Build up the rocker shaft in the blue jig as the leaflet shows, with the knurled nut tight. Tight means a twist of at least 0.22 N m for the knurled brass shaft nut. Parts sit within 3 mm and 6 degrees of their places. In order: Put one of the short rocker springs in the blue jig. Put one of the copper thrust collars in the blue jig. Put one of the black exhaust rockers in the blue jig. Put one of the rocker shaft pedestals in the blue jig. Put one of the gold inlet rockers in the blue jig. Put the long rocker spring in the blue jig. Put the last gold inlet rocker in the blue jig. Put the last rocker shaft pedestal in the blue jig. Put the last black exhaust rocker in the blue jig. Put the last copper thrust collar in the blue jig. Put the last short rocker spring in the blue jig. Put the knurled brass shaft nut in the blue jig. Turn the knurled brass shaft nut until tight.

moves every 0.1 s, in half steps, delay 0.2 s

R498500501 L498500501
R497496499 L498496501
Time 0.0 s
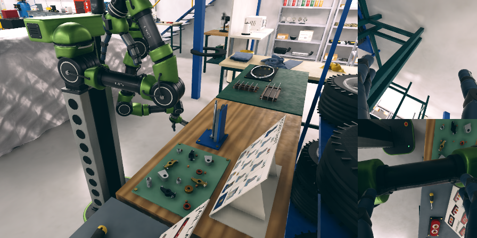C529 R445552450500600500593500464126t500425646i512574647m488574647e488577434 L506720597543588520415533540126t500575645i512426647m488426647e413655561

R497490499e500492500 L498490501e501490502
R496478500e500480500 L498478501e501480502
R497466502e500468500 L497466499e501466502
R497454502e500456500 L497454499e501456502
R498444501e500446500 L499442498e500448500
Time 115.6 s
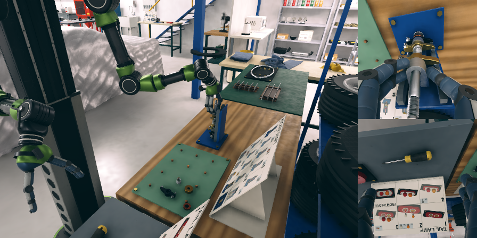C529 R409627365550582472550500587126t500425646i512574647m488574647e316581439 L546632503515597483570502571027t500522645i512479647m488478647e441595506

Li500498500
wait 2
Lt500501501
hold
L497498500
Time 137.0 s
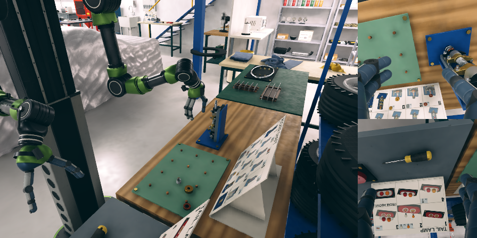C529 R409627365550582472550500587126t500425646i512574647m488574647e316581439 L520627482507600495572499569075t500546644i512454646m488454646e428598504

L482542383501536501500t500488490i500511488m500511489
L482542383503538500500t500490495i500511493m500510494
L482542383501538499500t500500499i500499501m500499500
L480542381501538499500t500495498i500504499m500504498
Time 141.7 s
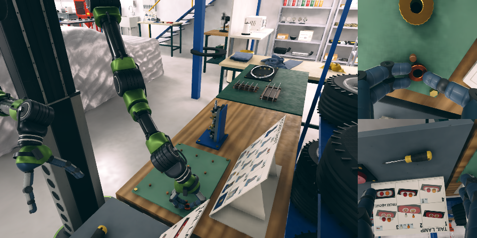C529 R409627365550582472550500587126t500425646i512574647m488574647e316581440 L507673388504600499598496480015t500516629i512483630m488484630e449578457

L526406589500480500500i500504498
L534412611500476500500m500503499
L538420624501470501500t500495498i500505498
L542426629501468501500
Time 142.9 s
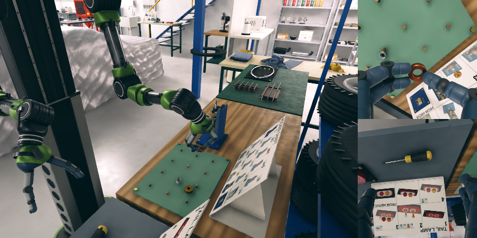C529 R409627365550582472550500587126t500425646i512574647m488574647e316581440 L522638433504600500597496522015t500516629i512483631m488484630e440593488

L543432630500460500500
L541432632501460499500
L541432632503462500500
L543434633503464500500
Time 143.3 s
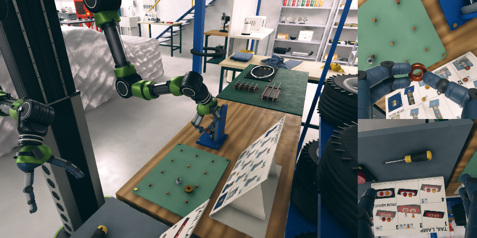C529 R410627365550582472550500587126t500425646i512574647m488574647e316581440 L529628454504600501591496542015t500516629i512483631m488484630e442594492

L543440633501466501500
L545446636500468500500
L543460633501472499500
L540472627501476499500
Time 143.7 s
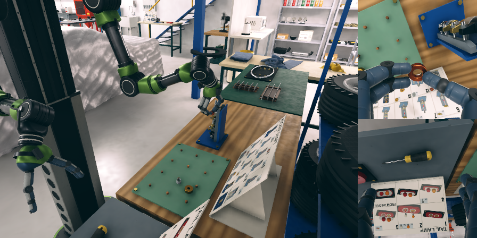C529 R409627365550582472550500587126t500425646i512574647m488574647e316581440 L536618474504600502580496560015t500516629i512483631m488484630e446593495

L534486611503482500500
L526494589503488500500
L517498562
hold
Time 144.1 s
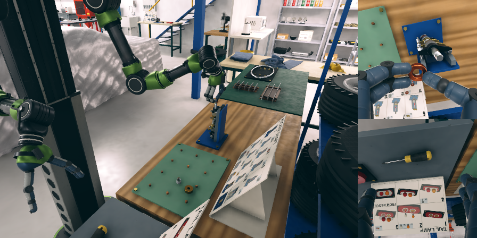C529 R410627365550582472550500587126t500425646i512574647m488574647e316581440 L543613494503600502571496570015t500516629i512483631m488484630e452592499

hold
L498498504
L499498501
Li500506497m500503500
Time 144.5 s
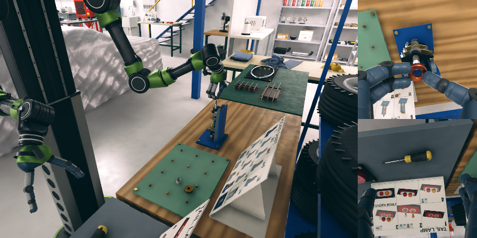C529 R410627365550582472550500587126t500425646i512574647m488574647e316581440 L546613502503600503569496572015t500516629i512483631m488484630e454591501

hold
L497504500499500499500
L496514498496500498500
L495524497
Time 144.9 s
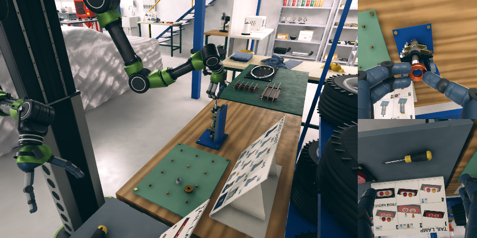C529 R410627365550582472550500587126t500425646i512574647m488574647e316581439 L546613502503600504569495572015t500516629i512483630m488484631e454591501

L495528497
L496530498
L497532500
L497532500
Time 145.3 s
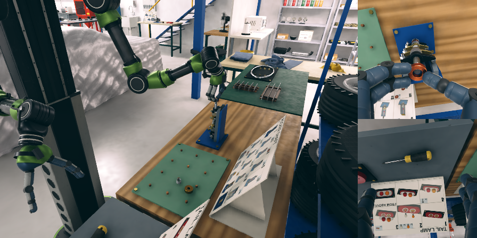C529 R410627365550582472550500587126t500425646i512574647m488574647e316581439 L546617502503600502569496572015t500516629i512483630m488484632e452592502

L496534501
L499534501
L497534500
L499526501t500497499i500503499m500501499
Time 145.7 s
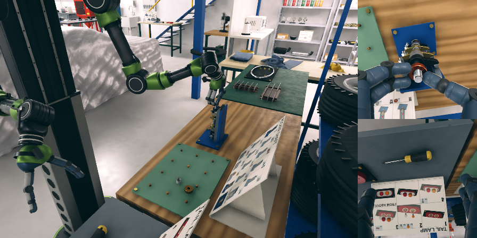C529 R410627365550582472550500587126t500425646i512574647m488574647e316581439 L546622502503600502569496572015t500516629i512483630m488484632e450592502

Lt500499500i500501500m500501500
Lt500502500i500498500m500498500
Lt500503500i500497500m500497500
L497500500t500505500i500495500m500495500
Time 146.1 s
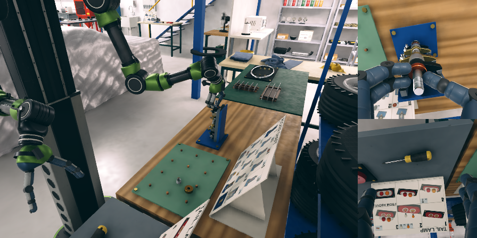C529 R410627365550582472550500587126t500425646i512574647m488574647e316581439 L546626502503600502569496572015t500516629i512483631m488484632e449593502

Lt500505500i500497500m500495500
Lm500497499
hold
hold
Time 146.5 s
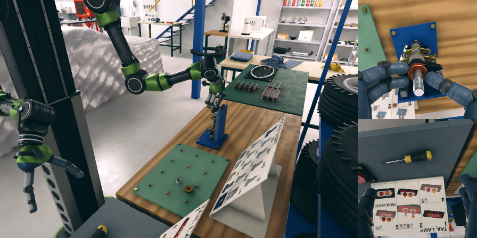C529 R410627365550582472550500587126t500425646i512574647m488574647e316581439 L546627502504600502569496572024t500521629i512479631m488479632e449593502

hold
L482480516
L463464527t500501500i500499500
L433462524
L410478504
L408506459497502500500
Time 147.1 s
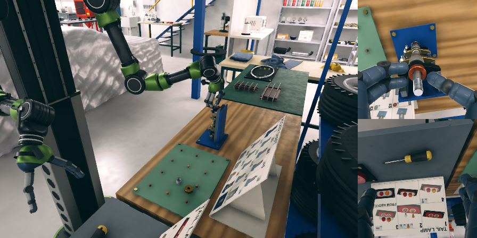C529 R410627365550582472550500587126t500425646i512574647m488574647e316581439 L544624503504600502569496572026t500522629i512479631m488479631e448593503

L419534414
L431552380
L439562364499504501500
L443566360
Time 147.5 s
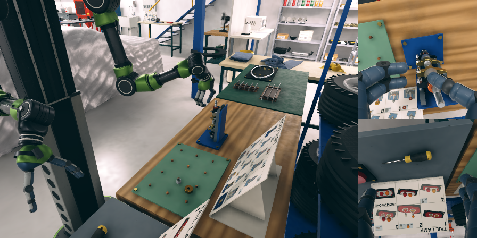C529 R409627365550582471550500587126t500425646i512574647m488574647e316581439 L531624500504600501569496572027t500523629i512479631m488479631e437596504

L443568360496504501500
L443566360
L441566360496504501500
L441566360496504501500
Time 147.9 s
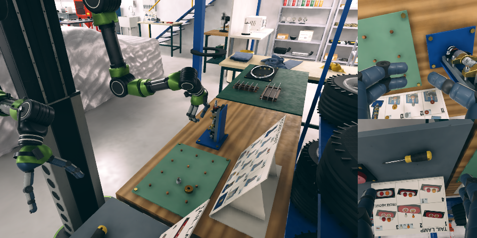C529 R409627365550582472550500587126t500425646i512574647m488574647e316581439 L522634478504600501571497571027t500523629i512479631m488479631e431597502

L442566359496504501500
L445566359496504501500
L443566360
L445566362496504501500
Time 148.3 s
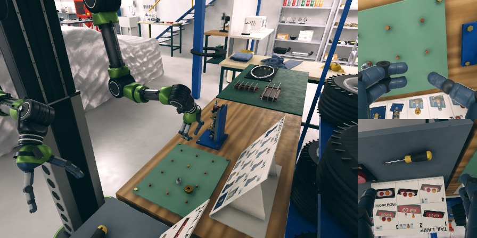C529 R409627365550582472550500587126t500425646i512574647m488574647e316581439 L513644456504600499572498569027t500523629i512479631m488479631e431597498

L446566369
L452564385
L459560403497502500500
L470556430
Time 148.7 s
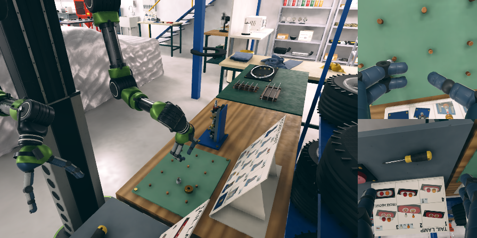C529 R409627365550582472550500587126t500425646i512574647m488574647e316581439 L505655434503600498573499568027t500523629i512479631m488479631e434595489

L480548456
L489532478497500500500
hold
hold
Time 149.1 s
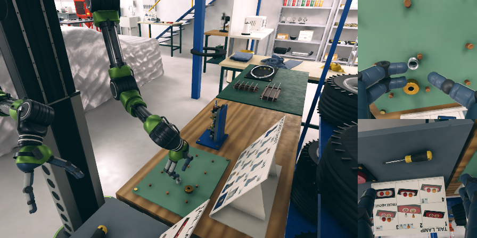C529 R409627365550582472550500587126t500425646i512574647m488574647e316581439 L500665420504600497574499567027t500523629i512479631m488479631e437592480

hold
hold
hold
hold
hold
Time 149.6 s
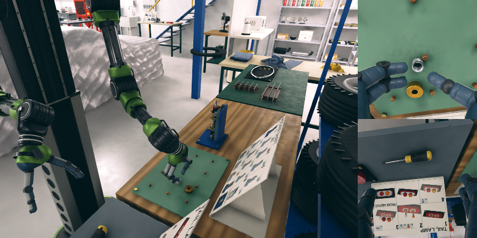C529 R409627365550582472550500587126t500425646i512574647m488574647e316581439 L499667419504600496574500568027t500523629i512479631m488479631e437592479

L500500503
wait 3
L500510503
L501520504
L501528504
L501530504
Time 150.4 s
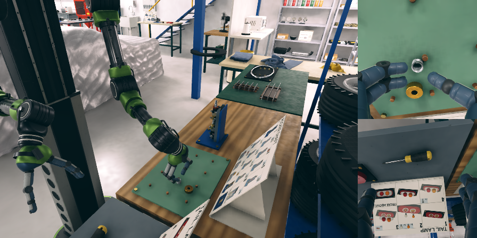C529 R409627365550582472550500587126t500425646i512574647m488574647e316581439 L499668419504600496574500568027t500523629i512479631m488479631e438592479

L501526504
L500520503t500496500i500504500m500504500
L500514503t500495500i500505500m500505500
Li500505500m500505500
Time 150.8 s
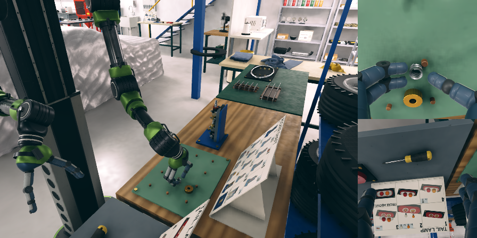C529 R409627365550582472550500587126t500425646i512574647m488574647e316581439 L500672419503600496574500568027t500523629i512479631m488479631e438591478

Lt500495500i500505500m500505500
Lt500495500i500505500m500505500
Lt500495500i500505500m500505500
Lt500501500i500502500m500502500
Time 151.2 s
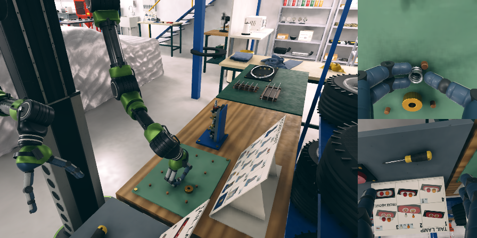C529 R409627365550582472550500587126t500425646i512574647m488574647e316581439 L500674419504600496574500568016t500517629i512484631m488484631e439591478

Lt500498499i500501499m500501499
Lt500496497i500503498m500503498
Lt500494496m500504497
L497494503i500504498
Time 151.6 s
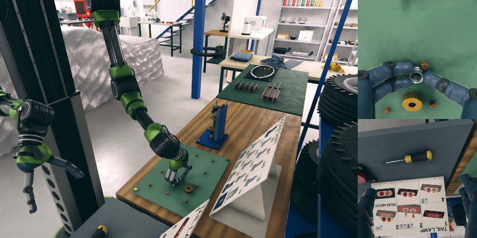C529 R409627365550582472550500587126t500425646i512574647m488574647e316581439 L500674419504600496574500568013t500516630i512486631m488486631e439591478

L498468504t500495498
L504438510
L519408537m500505498
L537392569
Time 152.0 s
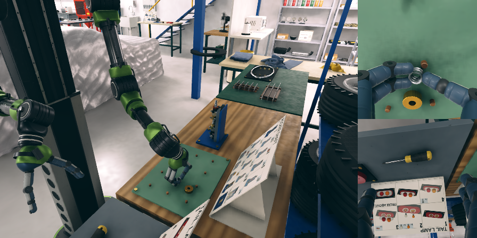C529 R409627365550582472550500587126t500425646i512574647m488574647e316581439 L500672420504600496574500568012t500515628i512486631m488486631e438591478

L552388598500498500500
L564392617
L569396626500496500500
L570400630
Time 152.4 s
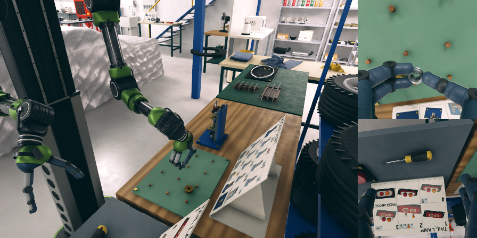C529 R409627365550582472550500587126t500425646i512574647m488574647e316581440 L505656430504600496573500568012t500515628i512486631m488486631e436594486

L571400632501496499500
L570402630501496499500
L570402630501496499500
L570402630503496500500
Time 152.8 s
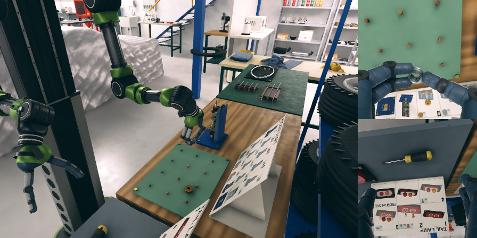C529 R409627365550582472550500587126t500425646i512574647m488574647e316581440 L517640450504600495572501569012t500515628i512486631m488486631e435595493

L571404632503496500500
L573406633501496499500
L575416636501496499500
L575428636
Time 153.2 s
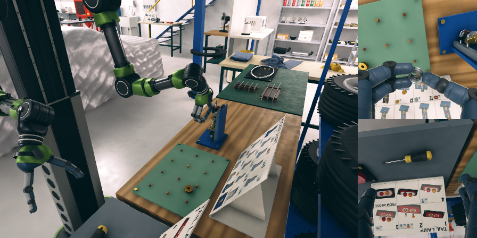C529 R409627365550582472550500587126t500425646i512574647m488574647e316581440 L528625470503600496571501571012t500515628i512486631m488486631e439595497

L570448628
L562468616501498499500
L548486594
L537494572
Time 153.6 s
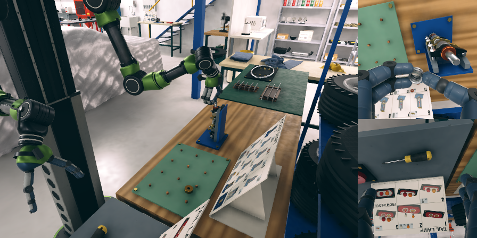C529 R410627365550582472550500587126t500425646i512574647m488574647e316581440 L540614491503600496570501572012t500515628i512486631m488486631e448593499

L520498544
L510498523
Lt500497499i500505497m500505497
hold
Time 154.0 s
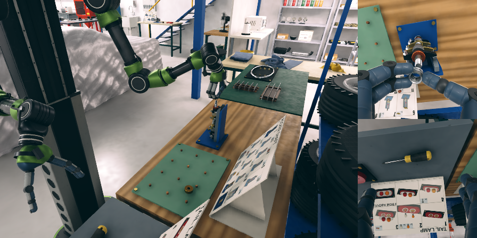C529 R410627365550582472550500587126t500425646i512574647m488574647e316581440 L546613502504600496569500572012t500515628i512486631m488486631e453591502

hold
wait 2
L496498498
hold
hold
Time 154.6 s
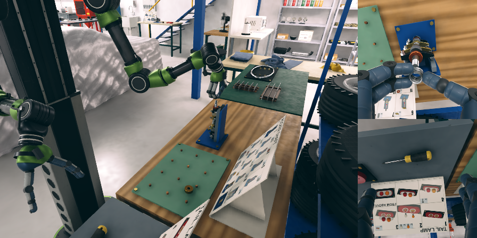C529 R410627365550582472550500587126t500425646i512574647m488574647e316581439 L546613502504600496569500572012t500515629i512486630m488486631e453591503

hold
hold
L496510501
L496522501
L496532501
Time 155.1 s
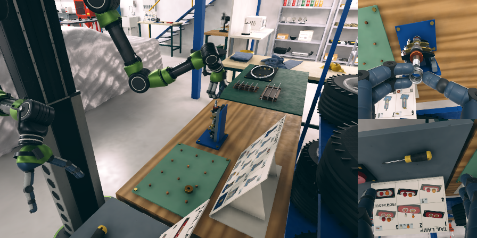C529 R410627365550582472550500587126t500425646i512574647m488574647e316581439 L546613502504600496569500572012t500515629i512486630m488486631e453591503

L496534501
L497534500
L497534500
L497534500
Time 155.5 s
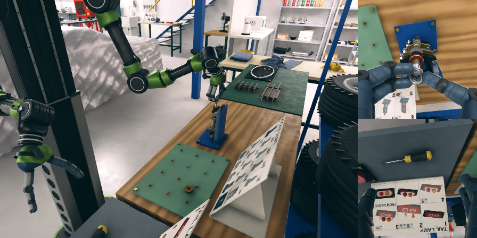C529 R410627365550582472550500587126t500425646i512574647m488574647e316581439 L546618502504600496569500572012t500515629i512486630m488486631e452592503

L497532500t500497499i500503498m500504498
L497524500t500499499i500501499m500501499
Lt500501500i500499500m500499500
Lt500502500i500498500m500498500
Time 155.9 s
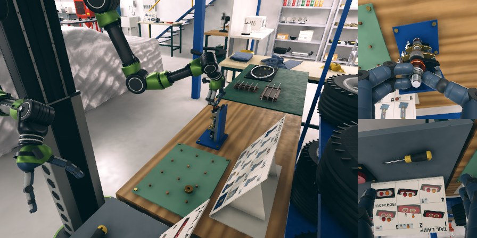C529 R410627365550582472550500587126t500425646i512574647m488574647e316581439 L546624502504600496569500572012t500515629i512486630m488486631e450593503

Lt500503500i500496500m500496500
Lt500503500
hold
Li500498500
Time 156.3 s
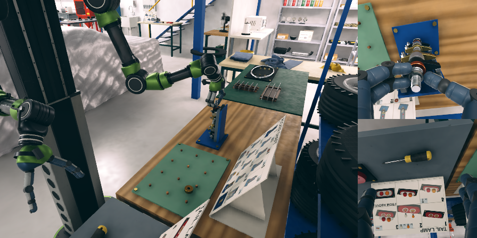C529 R410627365550582472550500587126t500425646i512574647m488574647e316581439 L546625502504600496569500572017t500518629i512484630m488483631e449593503

Lt500501500m500499500
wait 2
L499468501
L496438496t500505500i500496500m500496500
L486422472500504500500t500509500i500491500m500491500
L473432439501510501500
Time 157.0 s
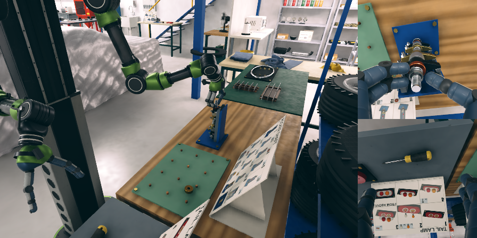C529 R410627365550582472550500587126t500425646i512574647m488574647e316581439 L546624502504600496569500572022t500520629i512481631m488481631e449593503

L458476404501518501500
L449522379501522501500
L443558366501526501500
L442574359501530501500
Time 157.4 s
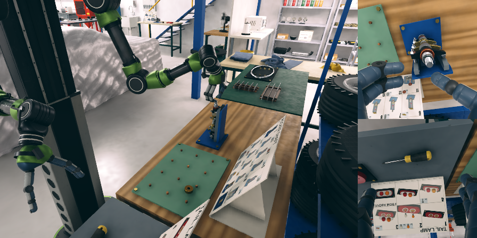C529 R410627365550582472550500587126t500425646i512574647m488574647e316581439 L543614495504600497572500569038t500528629i512473631m488473631e451592501

L439580359501532501500
L441580357500534503500
L439582359500534503500
L442580359501534501500
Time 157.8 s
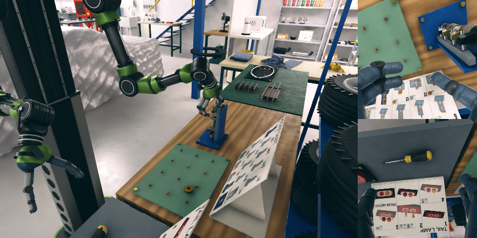C529 R409627365550582472550500587126t500425646i512574647m488574647e316581439 L535624473503600498582499557039t500529629i512472631m488472631e443594497

L442582359500534500500
L442582359500534500500
L441580357500534500500
L441580357500534500500
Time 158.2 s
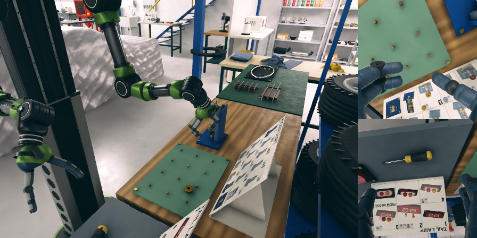C529 R409627365550582472550500587126t500425646i512574647m488574647e316581439 L526637451501600499591500541039t500529629i512472631m488472631e439595493

L442580362500532500500
L444582368500528500500
L449578382499522501500
L457572400499518501500
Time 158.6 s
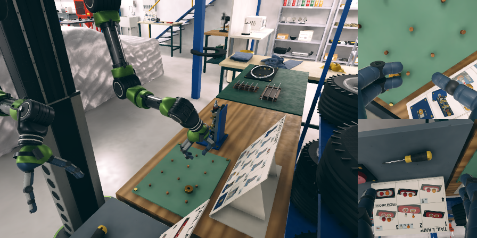C529 R409627365550582472550500587126t500425646i512574647m488574647e316581439 L517650428501600500597499524039t500529629i512472631m488472631e439593486

L469564429499512501500
L480552453500508500500
L487536477
hold
